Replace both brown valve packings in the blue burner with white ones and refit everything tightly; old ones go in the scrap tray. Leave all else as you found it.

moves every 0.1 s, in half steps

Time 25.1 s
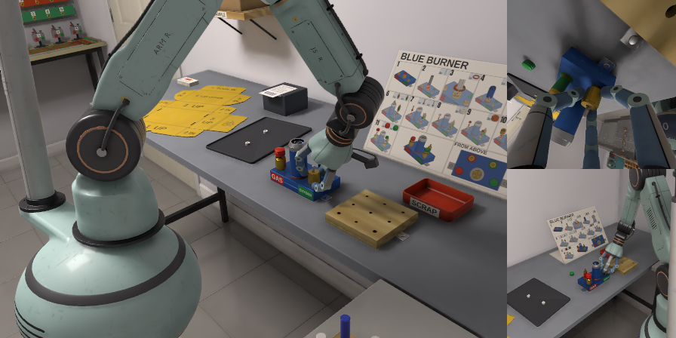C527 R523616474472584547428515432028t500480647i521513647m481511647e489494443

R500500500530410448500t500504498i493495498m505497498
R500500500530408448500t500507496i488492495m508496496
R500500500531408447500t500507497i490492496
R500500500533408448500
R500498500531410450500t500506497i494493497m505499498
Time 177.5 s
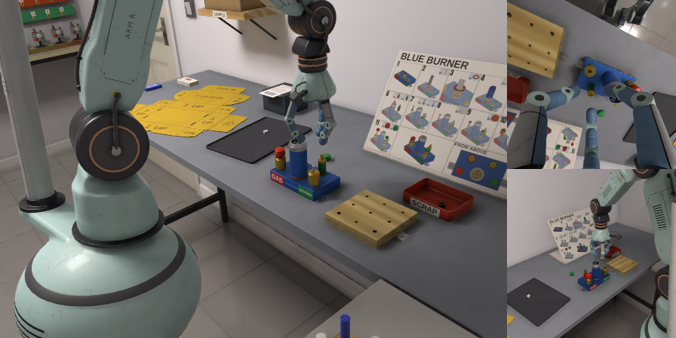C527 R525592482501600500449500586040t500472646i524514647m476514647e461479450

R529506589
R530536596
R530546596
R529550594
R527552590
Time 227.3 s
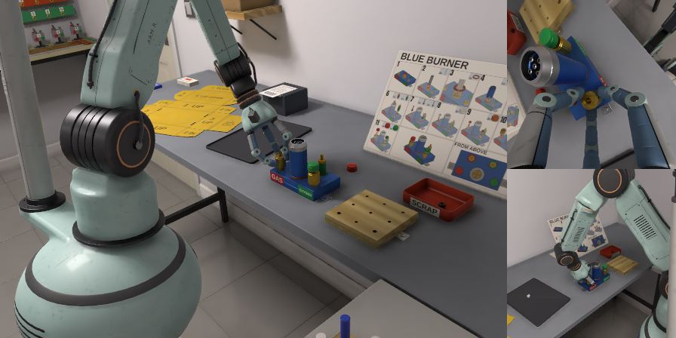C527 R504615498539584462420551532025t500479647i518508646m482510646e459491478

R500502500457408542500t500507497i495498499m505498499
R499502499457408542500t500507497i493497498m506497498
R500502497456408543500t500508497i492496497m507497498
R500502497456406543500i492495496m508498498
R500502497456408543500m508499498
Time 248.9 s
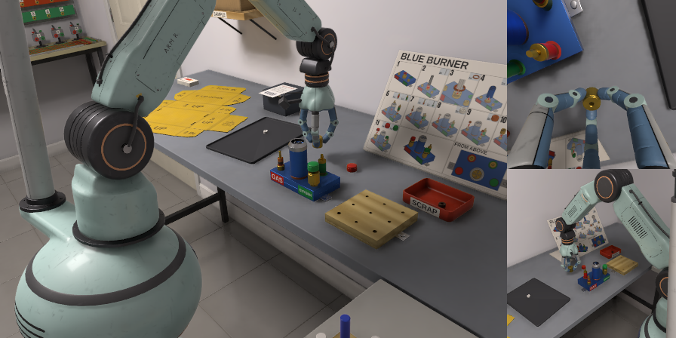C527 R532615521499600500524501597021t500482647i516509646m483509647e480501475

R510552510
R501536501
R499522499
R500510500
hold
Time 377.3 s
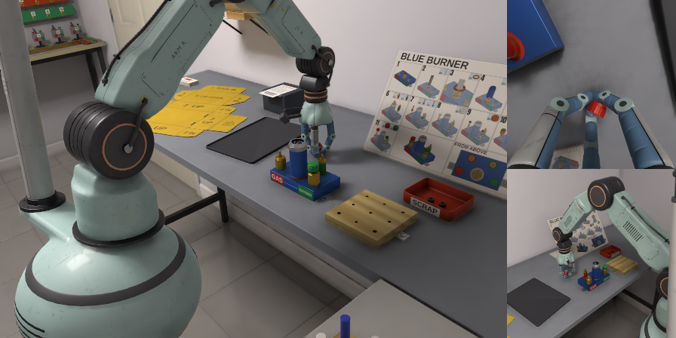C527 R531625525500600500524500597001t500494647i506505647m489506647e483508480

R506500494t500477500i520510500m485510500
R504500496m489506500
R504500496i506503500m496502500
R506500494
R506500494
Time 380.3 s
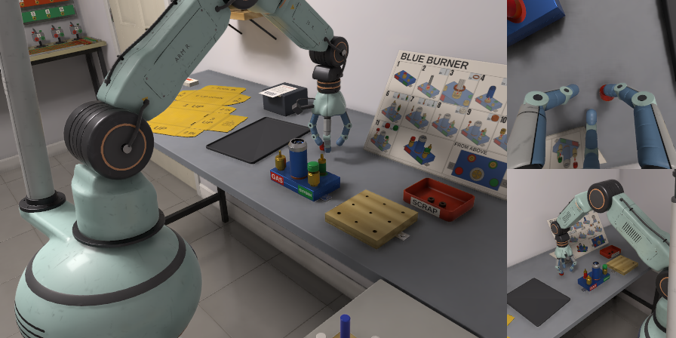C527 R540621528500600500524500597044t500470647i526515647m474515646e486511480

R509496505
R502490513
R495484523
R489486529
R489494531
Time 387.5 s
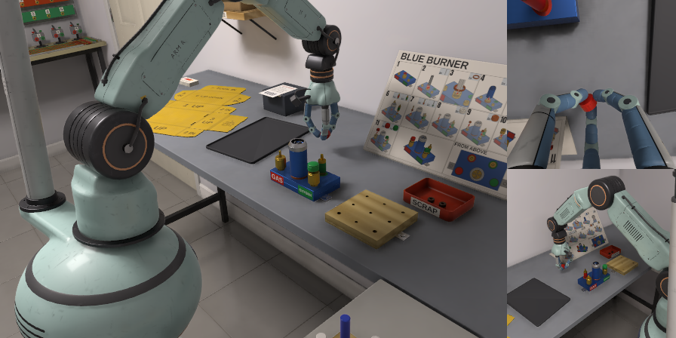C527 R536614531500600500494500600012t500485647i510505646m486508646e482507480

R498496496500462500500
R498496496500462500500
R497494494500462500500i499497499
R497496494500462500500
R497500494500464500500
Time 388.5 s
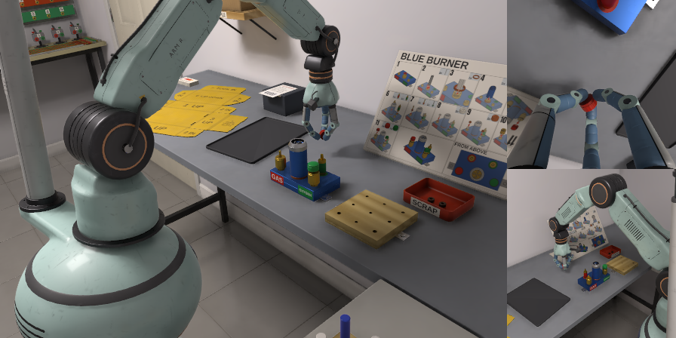C527 R535614529500600500439500579012t500485646i510505646m485508646e481505479

hold
R499502501489500492500
R499506501477500484500
R497508503473500479500
R497508503473500479500
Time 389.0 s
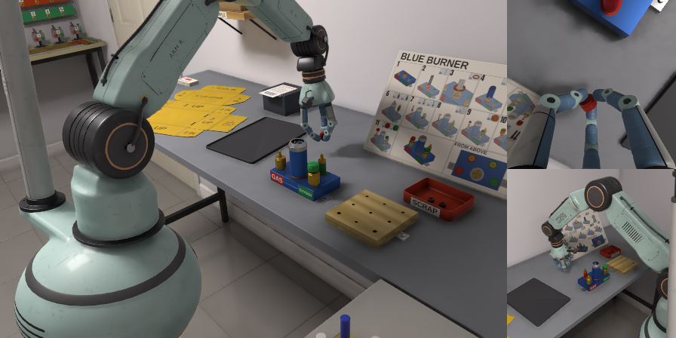C527 R535615529512598485440519577012t500485646i510505646m485508646e479507483

R497508503471500478500
R499508504471498478500
R499508504471498478500
R497510503471500478500
R499510501471500478500
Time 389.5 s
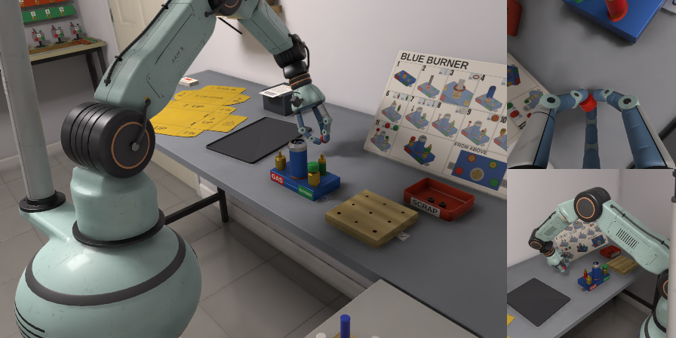C527 R535617529531586460447551568012t500485646i510505646m485508646e476515493

R499508501474500478500
R497510503474500478500
R497510503471500478500
R497510503473498479500t500507497i498499499m504494497
R499510501473498479500
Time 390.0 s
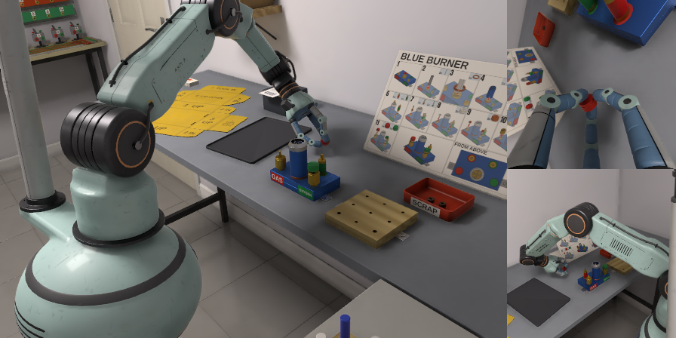C527 R535619529546566441459575552012t500485646i510505646m485508646e473526502

R499510501471500478500
R499512501473500479500
R499516501478500482500t500505497m504495497
R500518500486500489500t500505498i499499499m503496498
R500518500491500495500t500504498
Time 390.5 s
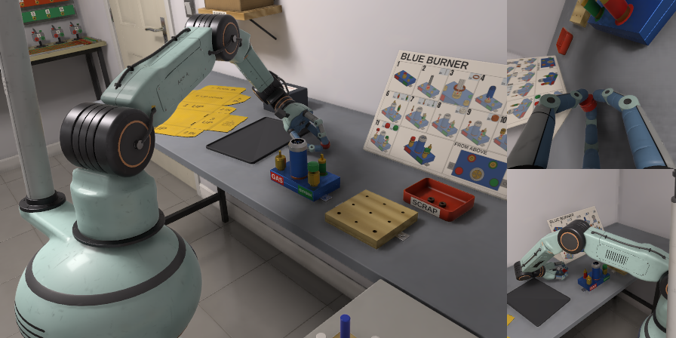C527 R535622529554546430472589536013t500485646i510506646m485508646e471541509

R500516500t500505498
R500510500
hold
hold
hold
Rt500503499i500499500m502498499
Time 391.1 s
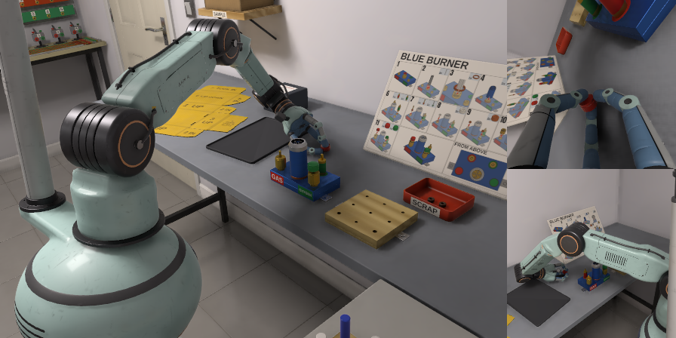C527 R535624529555545430472589536013t500485646i510506646m485508646e471544510

R500498500t500499500i500499500m501500500
Rt500498500i502501500m498501500
R500498500t500496500i504502500m496502500
Rt500490500i512507500m490505500
R500498500t500485500i516510500m485508500
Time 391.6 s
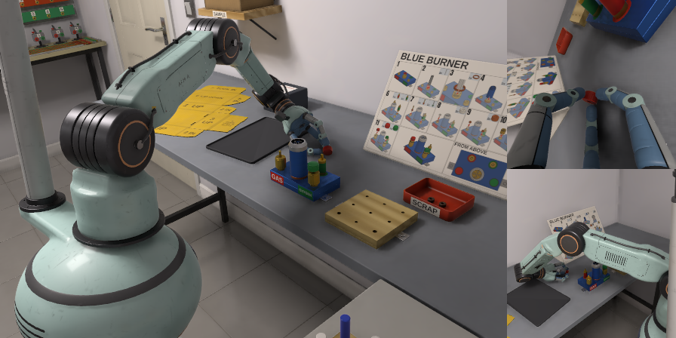C527 R535623529555545430472589536023t500480647i514508646m481511646e471544510

Rm490506500
R500498500
Rm498502501
Rm499502501
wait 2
R496492507
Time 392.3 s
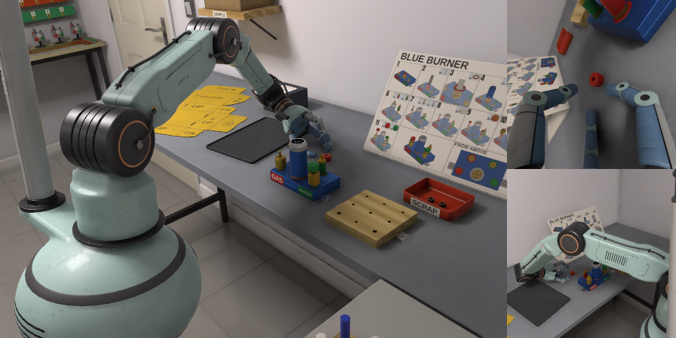C527 R535623529555545430472589536048t500468647i528516646m472515647e471543510

R492482511501500501500m500502501
R492472511510500507500m500501500
R493468507517500514500m501500500
R497468503524500518500
R501470499529500522500m500499500
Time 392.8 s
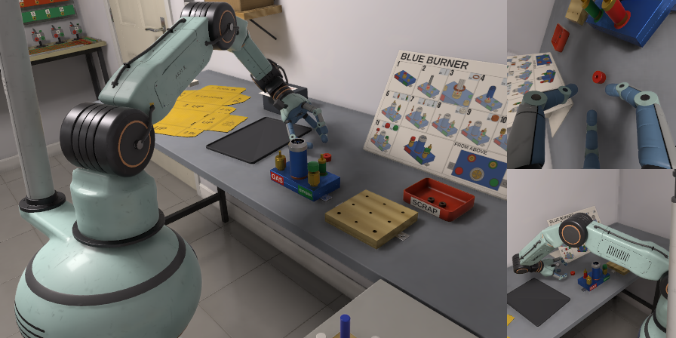C527 R533617531551557436465582545048t500468647i528516646m472517647e470533506

R503476497532500525500
R503486494530500523500
R503492494530502523500
R506496494530502523500
R506498494530500523500
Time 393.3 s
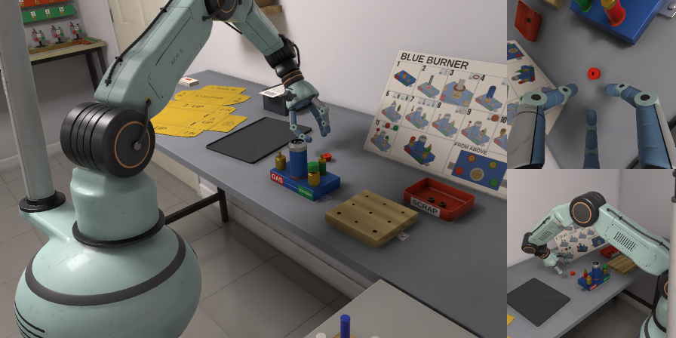C527 R534614530535583456450556565048t500468647i528516646m472516647e473516496

R504498493530500523500
R505498491532500525500
R507498493532500525500
R506498494530500523500
R506500494530500523500
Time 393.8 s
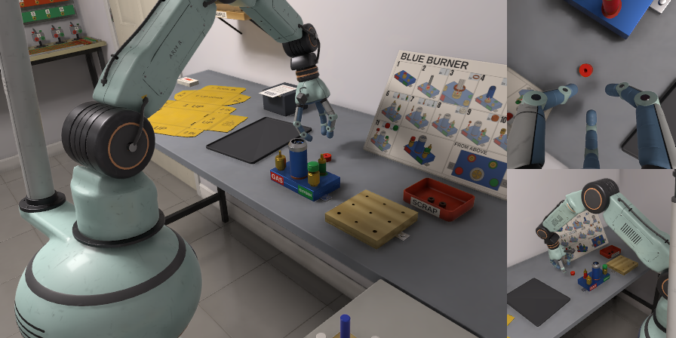C527 R534614529515597481440524576048t500468647i528516646m472516647e477507485

R504502493530500523500
R504500493529502522500
R504498496517502514500
R503500500506500506500
hold
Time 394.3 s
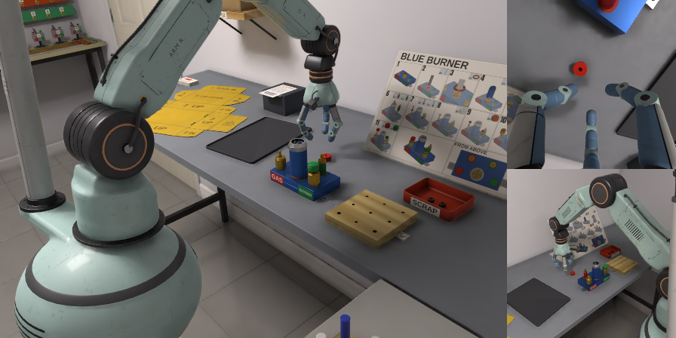C527 R535614529500600500439500579048t500468647i528516646m472516647e481505479

hold
R502510480t500505500i497498501m505497500
R506518462
R510524452i496498500
R512526450i497498499m504498499
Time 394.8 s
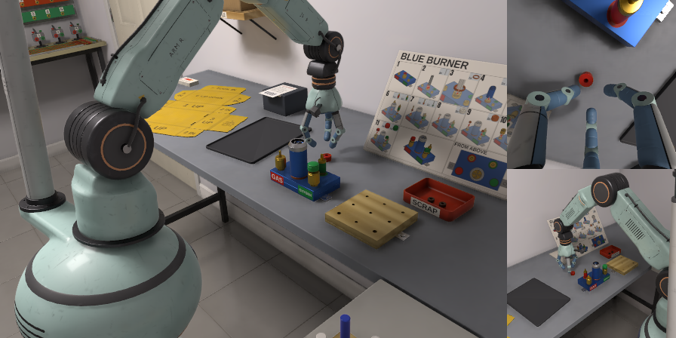C527 R537617522500600500439500579040t500473647i525515647m476514647e483504476

R508532463t500506498i492496497m508496497
R505534477t500501500i499499500m501500500
R501532490m498501501
R501524496
hold
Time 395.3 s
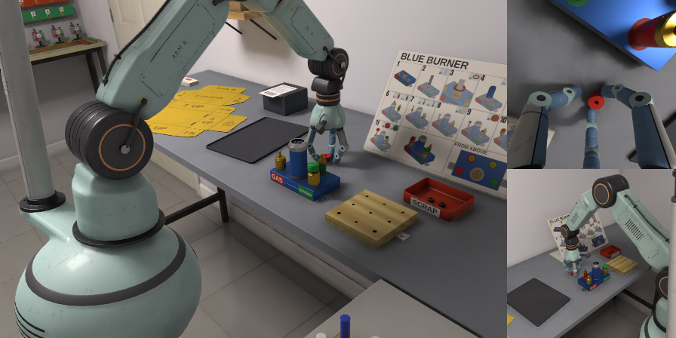C527 R538625516500600500438500579035t500474646i522513646m478513647e486507476

R500502500
hold
hold
Rt500505500i496498500m505497500
hold
Rt500505500i496498500m505497500
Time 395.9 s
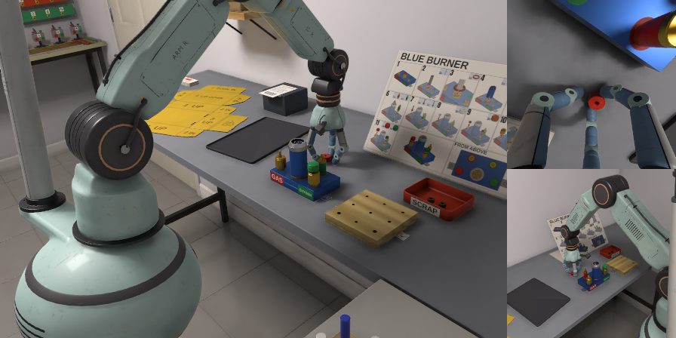C527 R538625516500600500438500579029t500478646i520511646m481511647e486507476

Rt500501500i499499500m502499499
Rt500503499i495497498m506497498
Rt500506497i490495496m510495495
Rt500509495i486493493m514493493
Rt500507497
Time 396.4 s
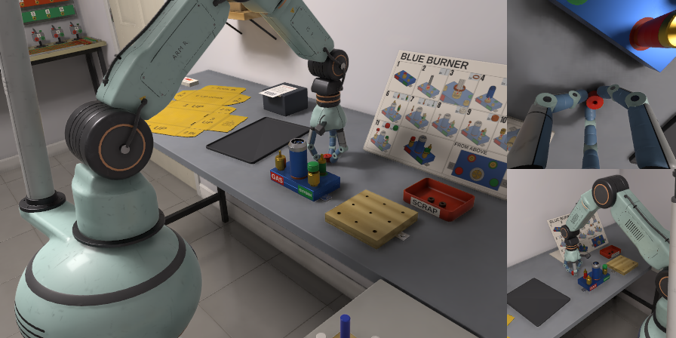C527 R538625516500600500438500579020t500485644i518508646m483507646e486507476

hold
Ri488497495
hold
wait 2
R500498500
R500496500499500499500i488498495
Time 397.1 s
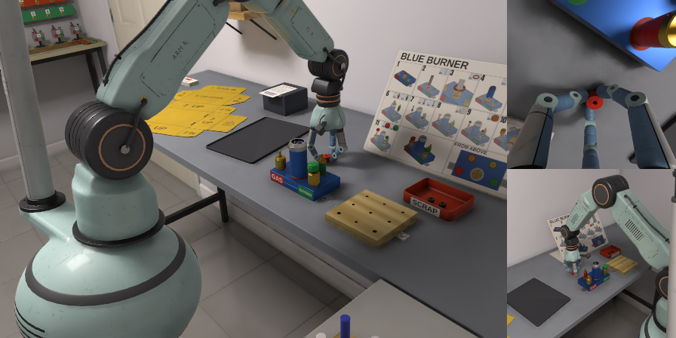C527 R538625516500600500438500579018t500486643i518507645m483507645e486507476

R500494500493500496500
R499492501487500490500
R497490506481500485500
R496492504476500482500
R496494504471500478500
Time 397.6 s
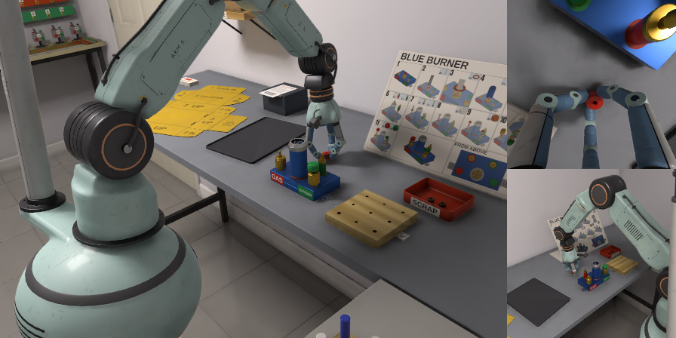C527 R538623516510599487440517578018t500486643i518507645m483507645e482507479

R497496506470498477500
R496496507468498475500
R496498507468500475500
R496500507468500475500
R497502506470500477500i487499495
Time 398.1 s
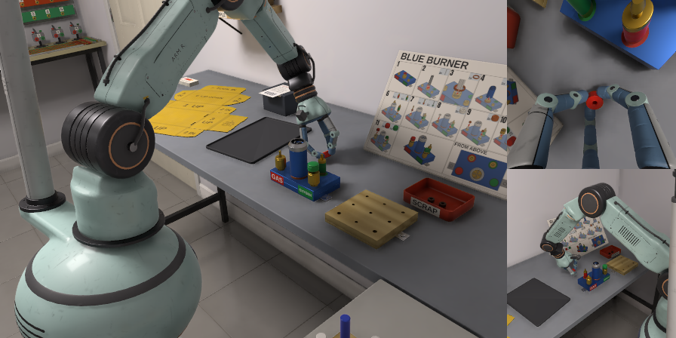C527 R537622517531586460447551568018t500486643i518507645m483507645e477513490

R496502504470500477500
R496500504468500475500
R494502506468500475500i488498495
R494504506468500475500
R497504506470498477500
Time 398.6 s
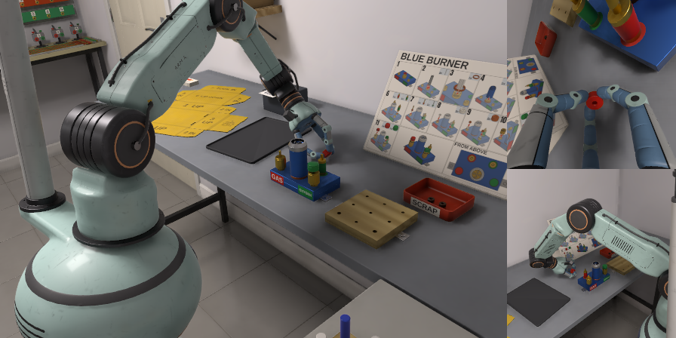C527 R537622518548562438462578550018t500486643i518507645m483507645e474525501

R499504504470498477500m513497494
R496506504471500478500
R497508503474500481500
R497506503478500485500
R499506501486500489500
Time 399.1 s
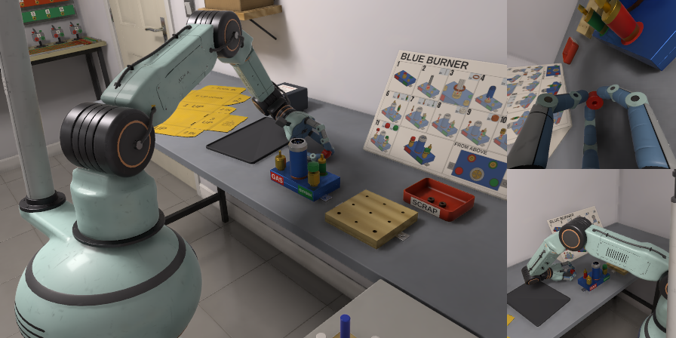C527 R536622519557536426478593529018t500486643i518507645m483507645e472541508

R500506500490500493500m514497494
hold
R500502500497500497500
hold
hold
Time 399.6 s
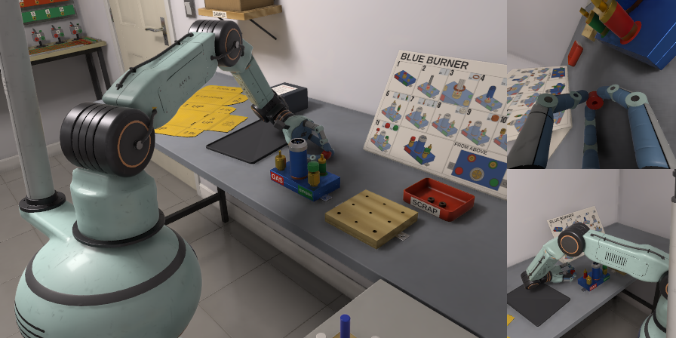C527 R536623519559530425482595524018t500486643i518508645m483507645e472545509

Rm514497494
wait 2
R500502500t500501499i494499498m507499497
R500504500t500499500i499500500m500499500
R500504500t500498500i502501500m498501500
Rt500496500i503502500m497502500
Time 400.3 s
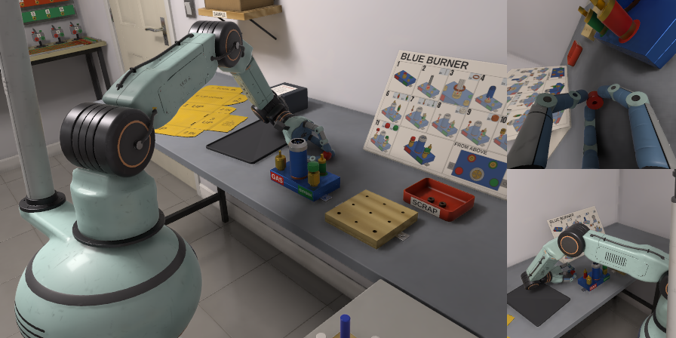C527 R536624519558530425482595524021t500485643i519508646m481507646e472545510

hold
Rt500497500m498502500
R500498500i500501500
Ri499500500
R500498500m499501500
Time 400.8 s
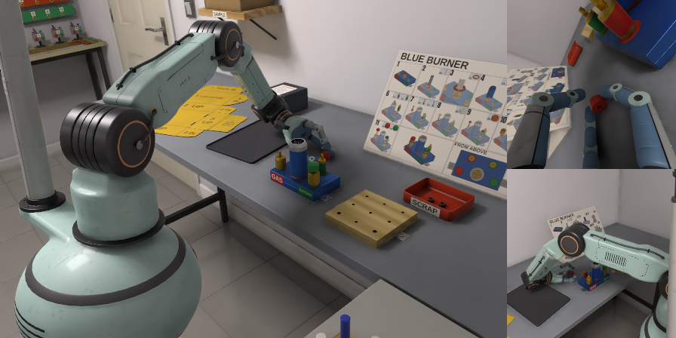C527 R536623519559530425482595524027t500481643i521510645m479509646e472545510

R500496500501500501500t500497501i500501500m499501500
R499494501504500504500t500496502m499502501
R497494503510500507500t500495502i501502501m499502501
R499494501516500512500t500496502i501502501m499502501
R501496499522500518500t500497501i501502501
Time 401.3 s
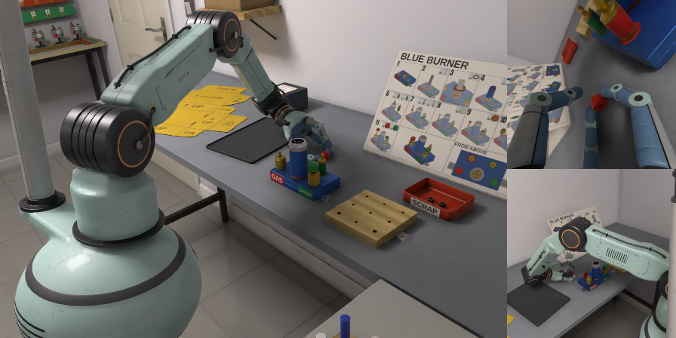C527 R536622519556541428475591532033t500476646i522511646m478512646e472539508

R504498496527500521500t500498501m500501500
R504498496530500523500m500501500
R503496497532500525500
R504496496532502525500
R504498496530502523500
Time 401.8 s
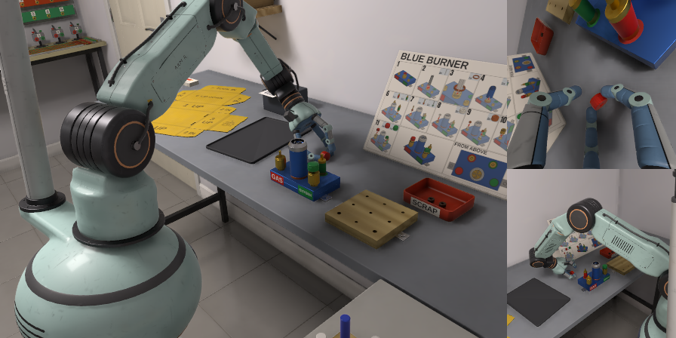C527 R536623518544570443457572555035t500475646i522512646m478513647e475523499

R504500493530500523500
R503500494532500525500
R503498494532500525500
R506500494530502523500
R506502494532502525500
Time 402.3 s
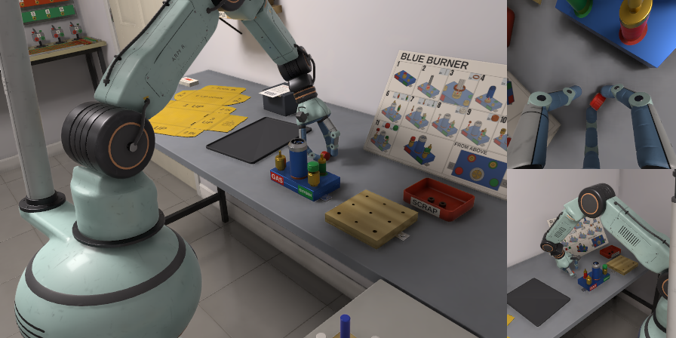C527 R537623518526590466445543571035t500474646i522512646m478513647e478512489

R503502494532500525500
R503500494532500525500
R503502494529500522500
R504502496527500521500
R503502497523500516500
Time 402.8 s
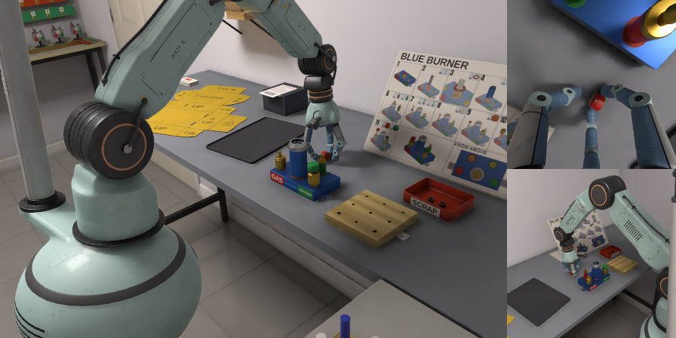C527 R537624517507599492439510578035t500474646i522512646m478513647e483507479

R504502498517500514500
R501502499513500510500
R501502499507500507500
R500500500503500503500
hold
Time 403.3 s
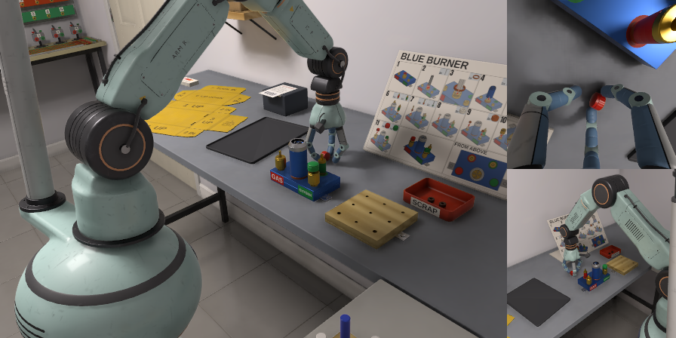C527 R538624517500600500438500579035t500474646i522512646m478513647e485507476

hold
Rt500505500i496498500m504498500
hold
R499500499t500505500i496498500m504498500
Rt500502499i497498499m503498499
Rt500504498i493496497m507496497
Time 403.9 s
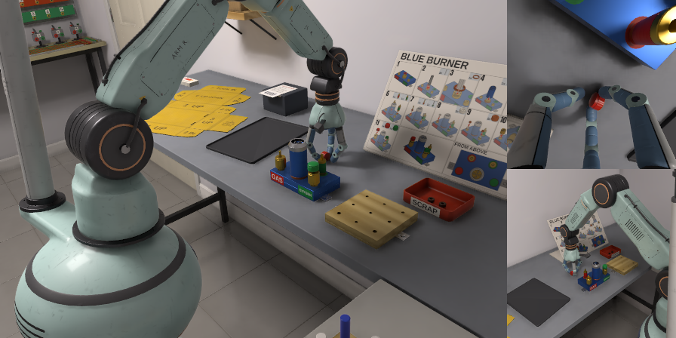C527 R537624517500600500438500579026t500480646i519510647m481511647e485506476

Rt500508496i488494494m512493494
Rt500508496i487494493m513493493
hold
Rt500502499i488497495m512497495
hold
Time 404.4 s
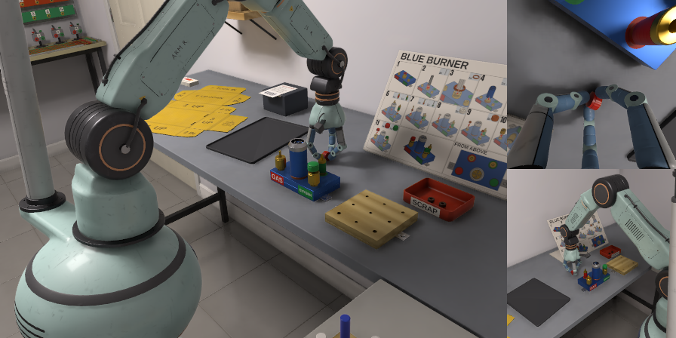C527 R537624517500600500438500579016t500488642i517506644m482505645e485506476

hold
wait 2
R500498500
R500496500
R499496501497500497500
R499494501490500493500
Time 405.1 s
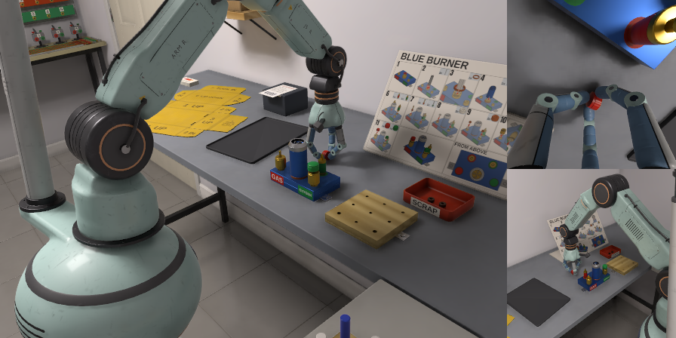C527 R537624517501600499438501579016t500488642i517505645m482505645e485506476

R497494503481500488500
R496494504476500482500
R494496506471500478500
R496498507470500477500
R496498507470500477500
